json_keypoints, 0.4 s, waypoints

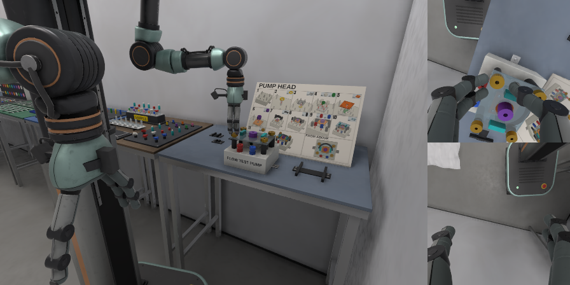R 182 -290 137, 0 0 -100, 0 100 0, 126, tips 0 -75 146, 12 74 147, -12 74 147. L 301 259 136, 0 0 -100, -4 100 0, 29, tips 0 24 145, 12 -23 147, -12 -23 147. Base. Camera 412 -512 374, -22 91 -35, 97 23 -2
{"right": {"points": [182.3, -289.9, 257.3, 182.1, -362.9, 137.3, 182.1, -216.8, 137.3], "thumb": [0.0, -74.9, 145.6], "index": [11.5, 73.6, 146.7], "middle": [-11.5, 73.6, 146.7]}, "left": {"points": [300.9, 259.3, 256.2, 300.1, 284.1, 136.2, 301.9, 234.7, 136.2], "thumb": [0.0, 23.6, 145.3], "index": [11.5, -22.8, 146.9], "middle": [-11.5, -23.0, 146.7]}, "base": [0.0, 0.0, 0.000]}

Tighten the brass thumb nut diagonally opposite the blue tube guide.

{"right": {"points": [181.9, -290.2, 257.4, 181.7, -363.2, 137.3, 181.7, -217.1, 137.4]}, "left": {"points": [318.1, 310.5, 263.3, 315.1, 335.2, 143.3, 321.2, 286.2, 143.2], "thumb": [0.0, 23.8, 145.3], "index": [11.5, -22.7, 146.9], "middle": [-11.5, -22.8, 146.8]}, "base": [0.1, 0.0, 0.000]}
